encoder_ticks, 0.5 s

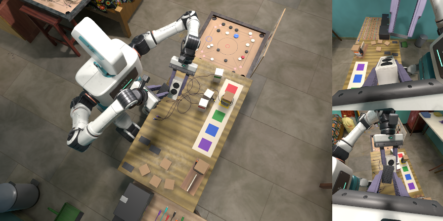R joints 130 23 -80 82 -44 80 -11, 382 56 454, 3 62 -78, 99 -10 -4, 37. L joints 113 59 -73 107 -49 80 -10, 400 122 360, 12 -68 -73, -94 -31 13, 49. Torso joints 333. Base. Camera 719 -214 1416, -26 20 -95, 77 64 -7
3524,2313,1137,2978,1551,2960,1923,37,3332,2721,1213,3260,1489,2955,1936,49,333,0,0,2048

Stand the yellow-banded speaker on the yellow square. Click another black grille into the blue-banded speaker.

3502,2243,1159,2927,1543,2933,1868,0,3308,2694,1282,3186,1573,3010,1738,38,333,0,0,2048
